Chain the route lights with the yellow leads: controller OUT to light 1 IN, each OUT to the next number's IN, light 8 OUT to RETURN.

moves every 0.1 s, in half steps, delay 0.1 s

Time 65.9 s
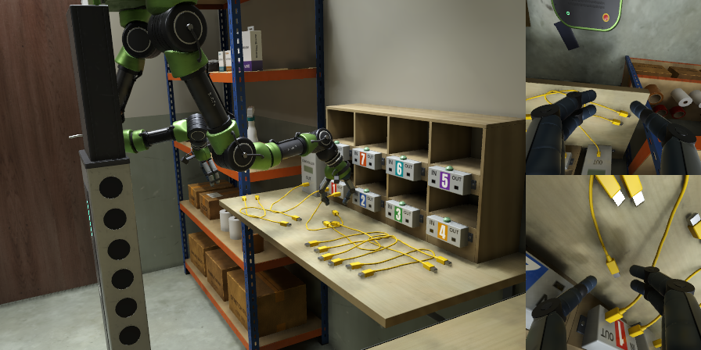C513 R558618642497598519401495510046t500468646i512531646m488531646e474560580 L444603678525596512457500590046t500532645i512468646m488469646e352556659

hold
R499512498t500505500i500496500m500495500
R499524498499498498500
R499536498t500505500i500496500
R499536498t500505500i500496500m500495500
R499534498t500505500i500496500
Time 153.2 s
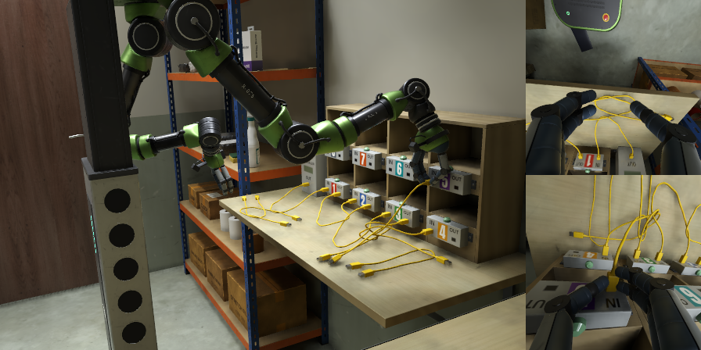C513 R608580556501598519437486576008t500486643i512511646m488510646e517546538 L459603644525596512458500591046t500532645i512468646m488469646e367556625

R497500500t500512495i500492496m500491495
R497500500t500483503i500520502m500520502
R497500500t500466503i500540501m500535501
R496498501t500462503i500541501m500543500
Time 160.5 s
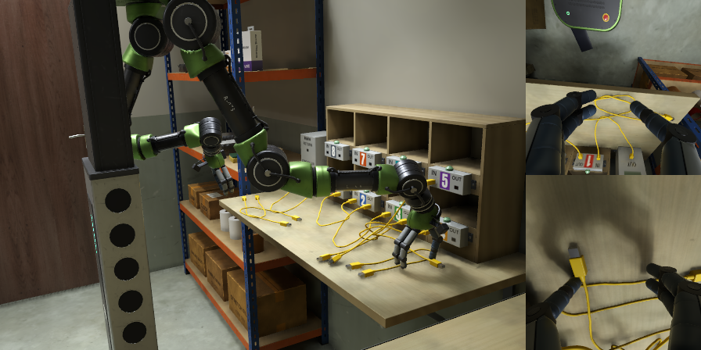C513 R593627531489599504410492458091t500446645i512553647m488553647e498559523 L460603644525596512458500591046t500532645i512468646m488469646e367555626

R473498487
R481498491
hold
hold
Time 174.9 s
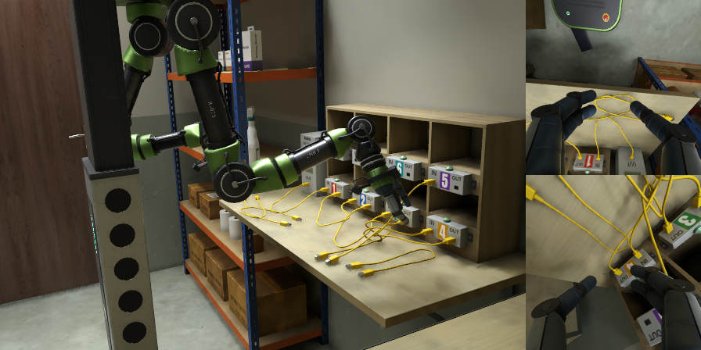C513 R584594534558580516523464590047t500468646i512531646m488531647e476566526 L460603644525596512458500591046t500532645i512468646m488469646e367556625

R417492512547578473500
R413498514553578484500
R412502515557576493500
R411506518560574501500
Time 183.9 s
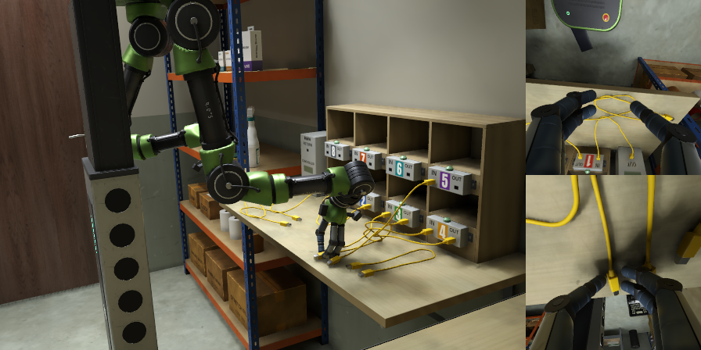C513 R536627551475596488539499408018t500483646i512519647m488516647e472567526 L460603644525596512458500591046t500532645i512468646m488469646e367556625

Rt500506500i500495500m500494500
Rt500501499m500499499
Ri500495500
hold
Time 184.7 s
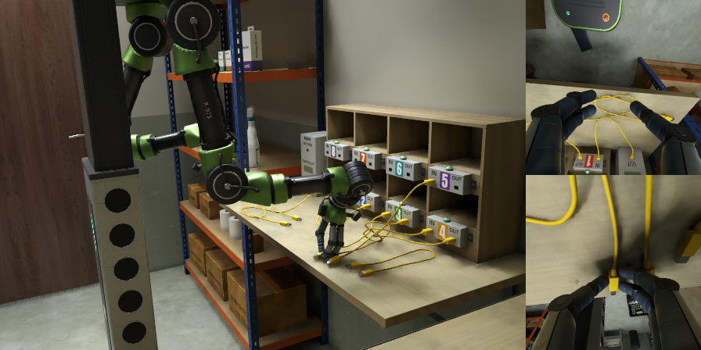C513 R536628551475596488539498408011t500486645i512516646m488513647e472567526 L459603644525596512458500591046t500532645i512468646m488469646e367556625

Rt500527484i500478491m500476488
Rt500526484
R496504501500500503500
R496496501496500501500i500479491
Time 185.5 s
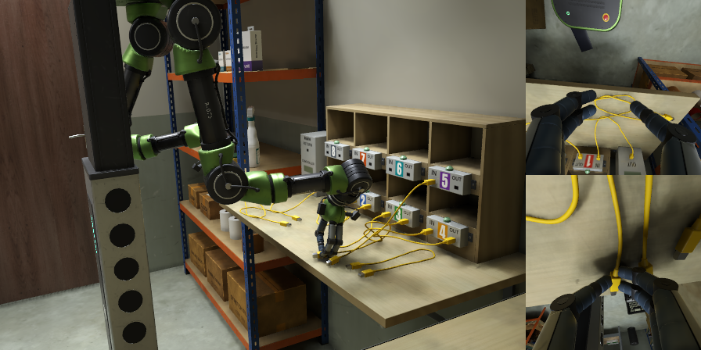C513 R535627551476595480539491408005t500491643i512514645m488513646e471567526 L460603644525596512458500591046t500532645i512468646m488469646e367556625

R493494518397498469500
R495496516396498467500
R498498514406498467500
R498498507429498475500
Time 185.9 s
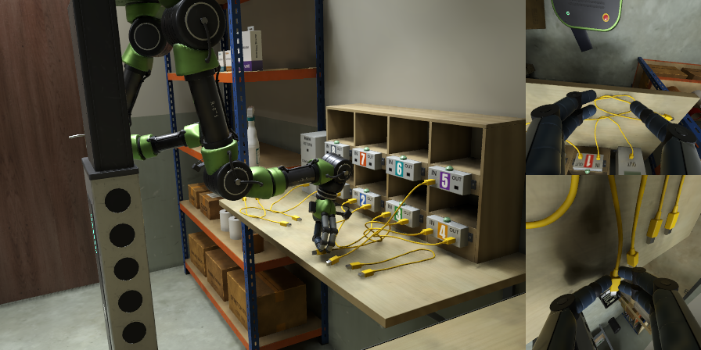C513 R534626552488577437535444425006t500490644i512514645m488513646e474566532 L459603644525596512458500591046t500532645i512468646m488469646e367556626

R498498504453498483500
R497498500477500492500
R497498500490500497500
hold
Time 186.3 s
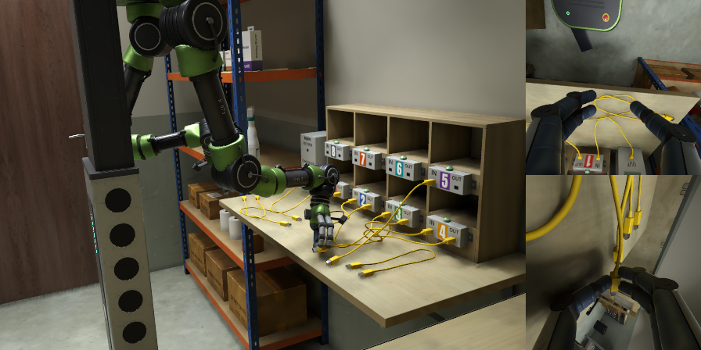C513 R535624553497545411526414456006t500490643i512514645m488513646e478564539 L460603644525596512458500591046t500532645i512468646m488469646e367556625

hold
hold
hold
hold
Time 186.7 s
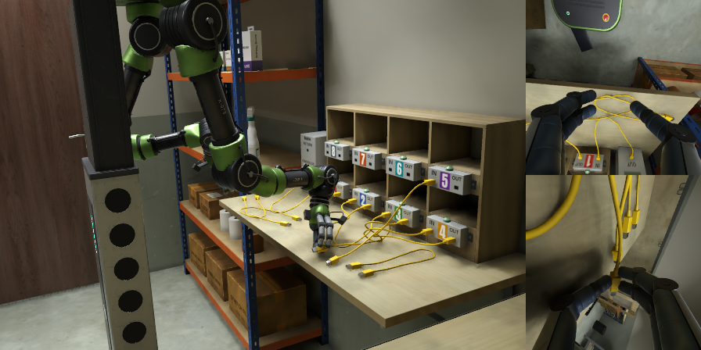C513 R534624553497544410526414457006t500490643i512514645m488513646e478564540 L460603644525596512458500591046t500532645i512468646m488469646e367556625

hold
hold
hold
hold
R499498498
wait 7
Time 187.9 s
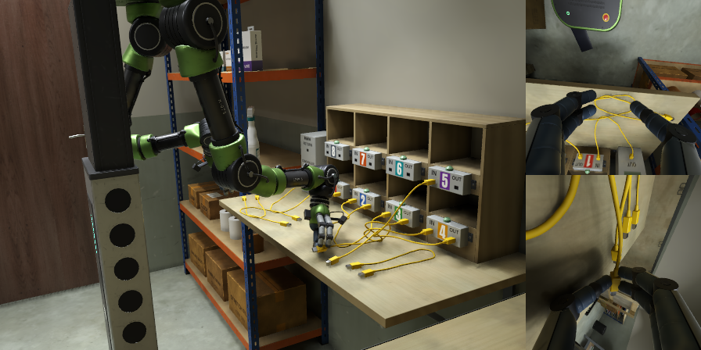C513 R535624553497544410526414457006t500490643i512514645m488513646e478564540 L460603644525596511458500591046t500532645i512468646m488469646e367556625

hold
hold
hold
hold
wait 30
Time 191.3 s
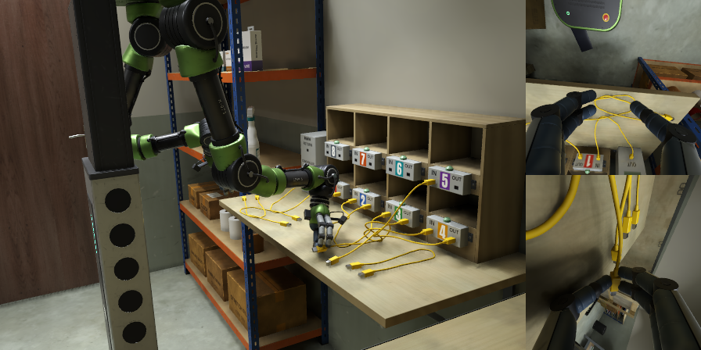C513 R535624553497544410526414457006t500490643i512514645m488513646e478564540 L460603644525596511458500591046t500532645i512468646m488469646e367556625

R500496497500500497500t500515492i500488495m500485493
R502494496t500504497i500496498m500495497
R502494496t500491501i500506501m500506500
R502496496500500497500t500486502i500509501m500510500
Rt500486503i500510502m500511501
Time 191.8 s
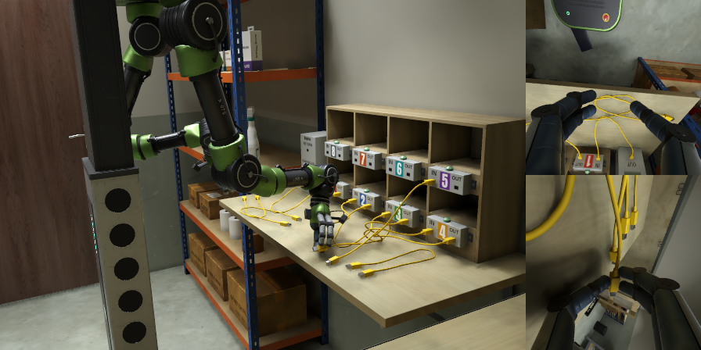C513 R535624553498544410525414457013t500486644i512516645m488515646e478564539 L460603644525596511458500591046t500532645i512468646m488469646e367556625

R499498498i500506501m500507501
R497494500t500497500i500502500m500502500
R497490500503500500500
R498482497514502502500
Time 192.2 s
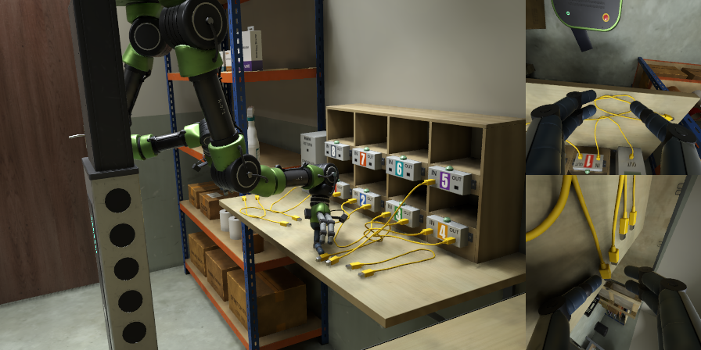C513 R535623553498545411524413456031t500475646i512523647m488523647e477564539 L460603644525596512458500591046t500532645i512468646m488469646e367556625

R500478493530504503500t500501500
R500478490550506503500
R501484487565508504500
R501488484576508506500
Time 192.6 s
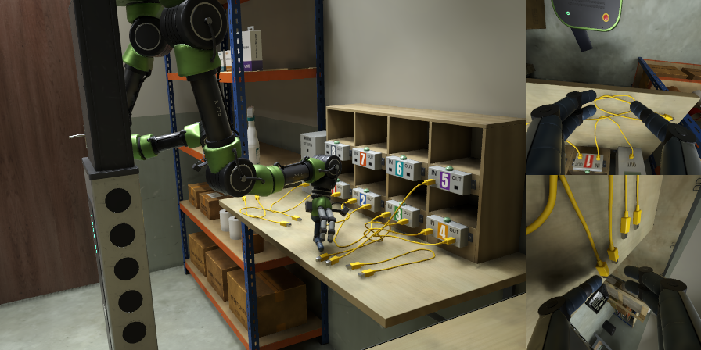C513 R535621552496557418525421444030t500476645i512523646m488523646e474566535 L460603644525596511458500591046t500532645i512468646m488469646e367556625

R503488483582510507500
R501488482585510507500
R503490483585510507500
R501492484575508504500
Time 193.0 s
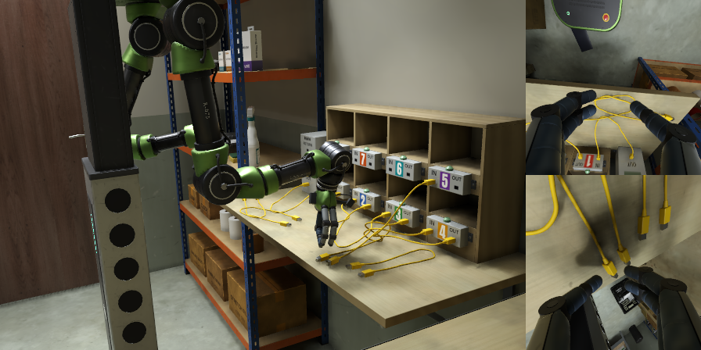C513 R535619550489591459522462410030t500476646i512523646m488523646e466567526 L460603644525596511458500591046t500532645i512468646m488469646e367556625

R501494487560506503500
R500496493537504503500
R500498497518502501500
hold
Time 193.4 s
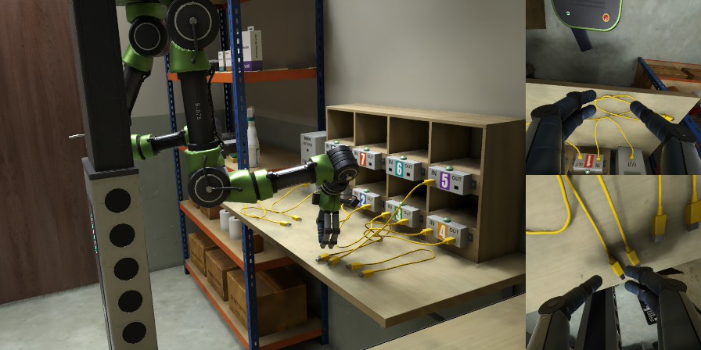C513 R536619549487599492519494402030t500476646i512523646m488523646e461567524 L460603644525596512458500591046t500532645i512468646m488469646e367556625

hold
hold
R502504486498494501500t500503500i500497500m500497500
R507508472498488501500t500507498i500495499m500495499
R512514459498482501500t500502500i500498500m500498500
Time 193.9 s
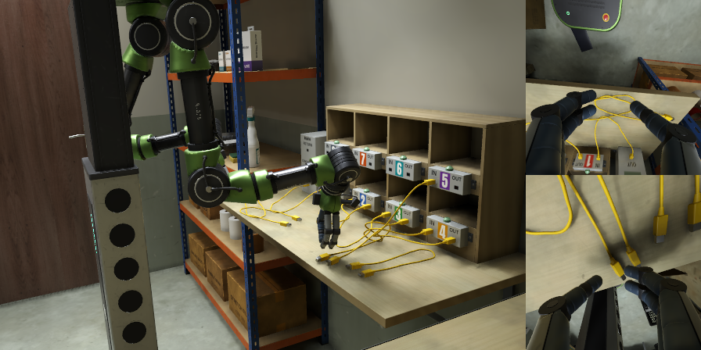C513 R536619549487599493520496402029t500476646i512523646m488522646e461567524 L460603644525596512458500591046t500532645i512468646m488469646e367556625

R516516451500480500500t500508498i500495499m500495499
R514514455500480500500t500515494i500489496m500489496
R512514462500484500500t500498501i500501501m500501501
R507516475i500504502
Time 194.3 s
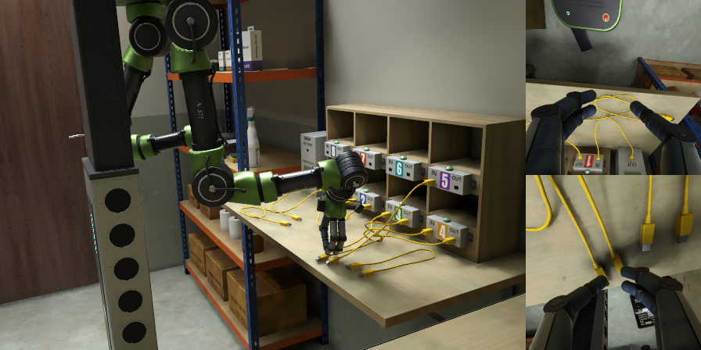C513 R538621542487599491529496404018t500483644i512518646m488518646e465567524 L460603644525596512458500591046t500532645i512468646m488469646e367556625

R502522489497496500500
R499522496
R498522501
R500514500
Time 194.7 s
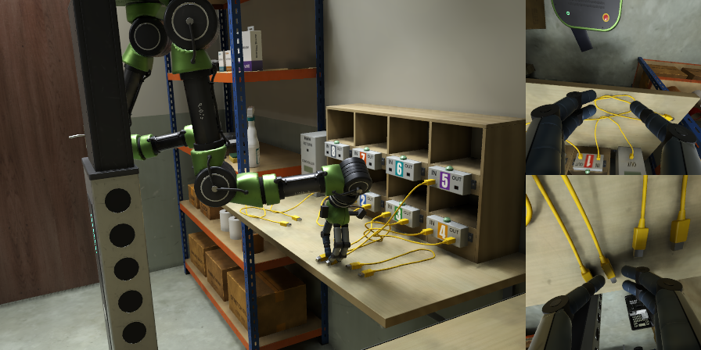C513 R539625539487599490534495406023t500480646i512520647m488520647e466567524 L460603644525596512458500591046t500532645i512468646m488469646e367556625

R499508498
R500500497
R502496493
R504494492
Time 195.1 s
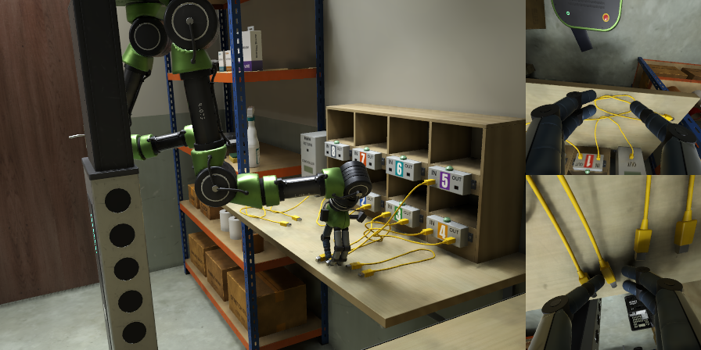C513 R539627538487599490534495406023t500479646i512520647m488520647e466567524 L460603644525596512458500591046t500532645i512468646m488469646e367556625

R506490488
R508490487
R511488484
R511490482
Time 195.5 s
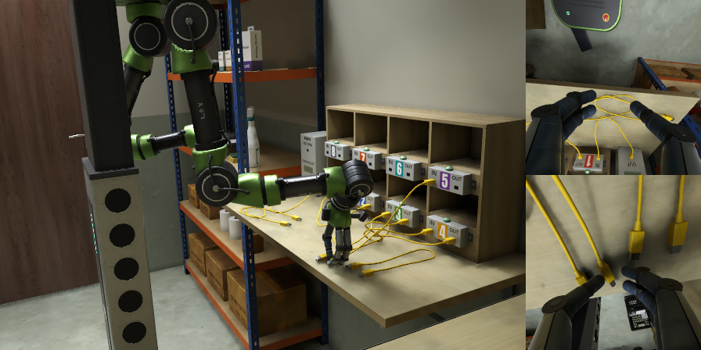C513 R540626537487599490534495406024t500479646i512520647m488520647e467567524 L460603644525596512458500591046t500532645i512468646m488469646e367556625

R513494481
R511496482
R509498486
R502496493
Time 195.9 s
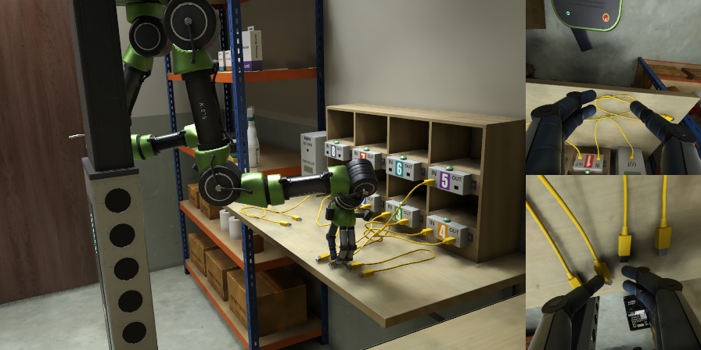C513 R543624534488599490534495406024t500479646i512520647m488520647e469567523 L460603644525596512458500591046t500532645i512468646m488469646e367556625

R498494501
R498492514500496500500
R500492527500492500500
R501492532500490500500
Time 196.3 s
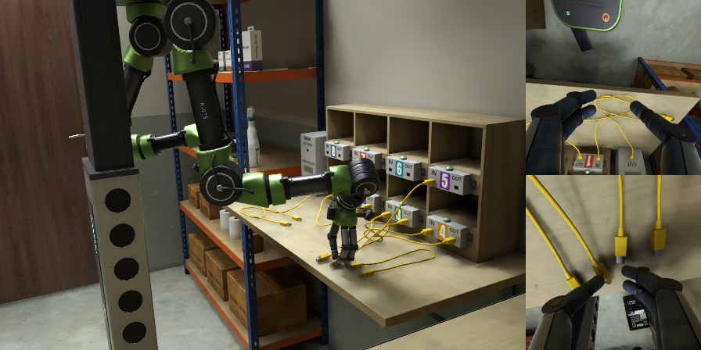C513 R543624533487599490534495406024t500479646i512520647m488520647e470567523 L460603644525596512458500591046t500532645i512468646m488469646e367556625

R501492529
R501494519500496500500
hold
hold
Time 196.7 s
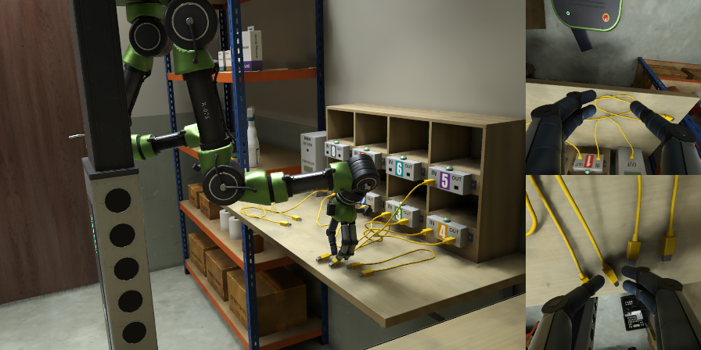C513 R544623538488599489539494408024t500479646i512520647m488520647e471567524 L460603644525596512458500591046t500532645i512468646m488469646e367556625

R497500500
hold
hold
hold
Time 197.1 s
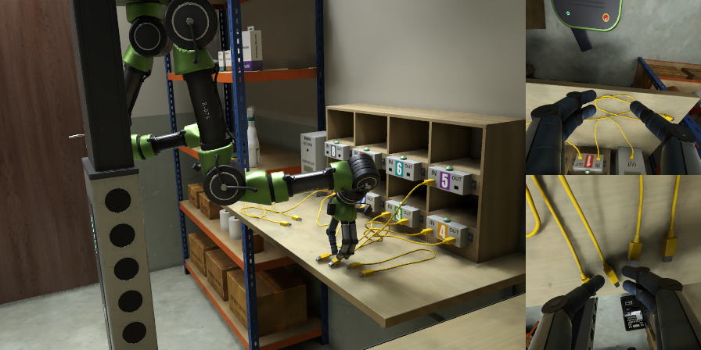C513 R544623539488599489539495408024t500479646i512520647m488520647e471567524 L460603644525596512458500591046t500532645i512468646m488469646e367556625

R497486500504496485500t500492500i500508500m500508500 L503500498504494489500
R494474499507494470500t500489500i500511500m500511500 L512500496509486476500
R491464502509484448500 L523502491515478457500
R489462506508474437500 L532504489515470442500
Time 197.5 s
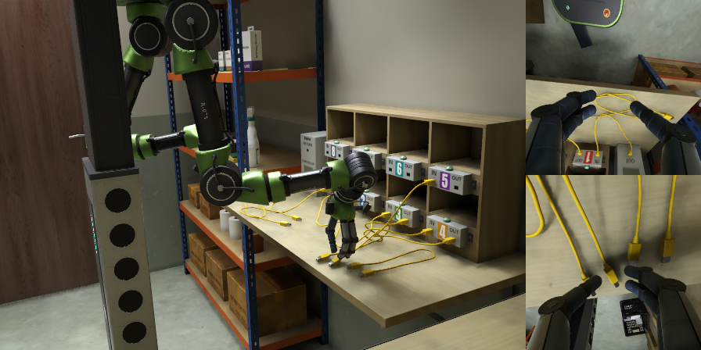C513 R544621539495599491540493409035t500473646i512525647m488526647e468567524 L461603644529595514455501589046t500532645i512468646m488469646e366555627

R488464514500456436500 L545506484509460434500
R490468520492440442500 L564508483497450432500
R492474526478426454500 L583508478481442437500
R490480527468418464500 L598508475467436445500
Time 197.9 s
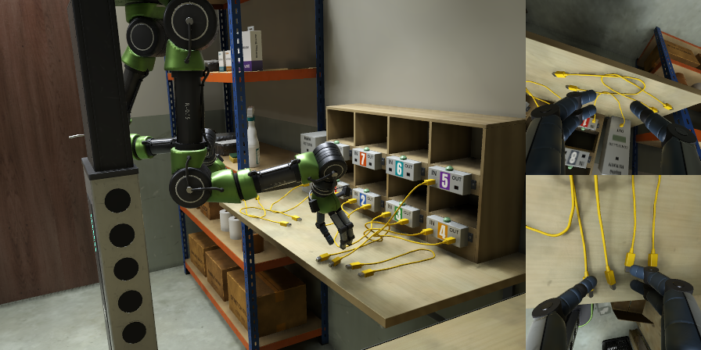C513 R543615541532595495555477419045t500468646i512531647m488531647e450567523 L469604642556578529439515578046t500532645i512468646m488469646e367554638

R482484523460416470500 L605508470455434456500
R473486517457418475500 L604508463447434465500
R463486510452418478500 L597506453440436472500
R455486506449420481500 L588504440434438481500
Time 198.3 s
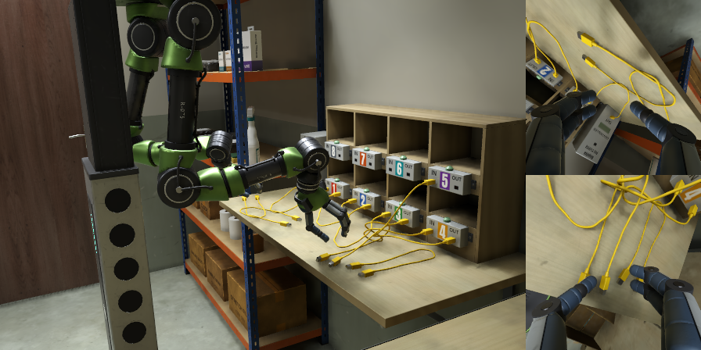C513 R541611545552585497578451460045t500468646i512531647m488531647e442566519 L486605637564568536424549543046t500532645i512468646m488469646e380561632

R447484502447420482500 L577504426430440489500
R443486500445420483500 L569504415428442493500
R442486498445420486500 L560506403426444497500
R443486497443420487500 L556504397427444502500
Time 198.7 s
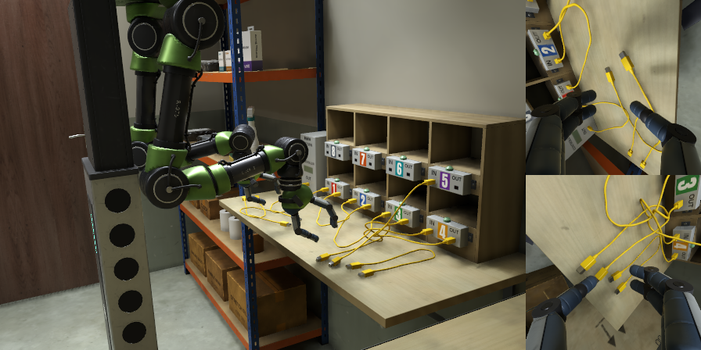C513 R533609546562578499577439517045t500468646i512531647m488531647e435563511 L500607625558576530423563491046t500532645i512468646m488469646e398566626

R443486497444420489500 L552504392428444506500
R445486496446420490500 L551504390429442512500
R445486496447420492500 L551506390433440520500
R445486496448418494500 L552506392438438531500
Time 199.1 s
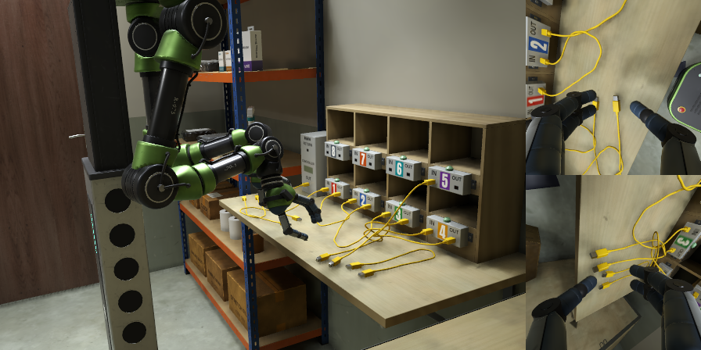C513 R524606546567574505552449568045t500468646i512531647m488531647e431560498 L509608607548587514433546442046t500532645i512468646m488469646e411567624

R446486498450418500500 L553506396448436541500
R448486496449416505500 L552506399461436551500
R450484497452416513500 L550506403474438559500
R453486497454418519500 L548506407485438563500
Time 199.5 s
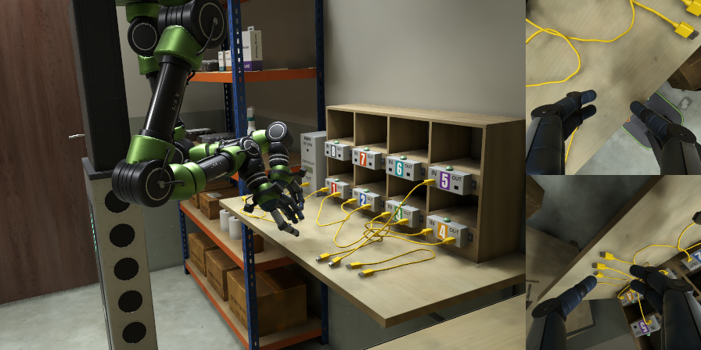C513 R514604546562577514510474596045t500468646i512531647m488531647e432555484 L518609588525597499456510411046t500532645i512468646m488469646e428566621

R462486498461430531500 L547506408495434564500
R470488500465444540500 L547506406501430559500
R480490503471460541500 L549506397502424546500
R486492505477472537500 L549506392501418532500
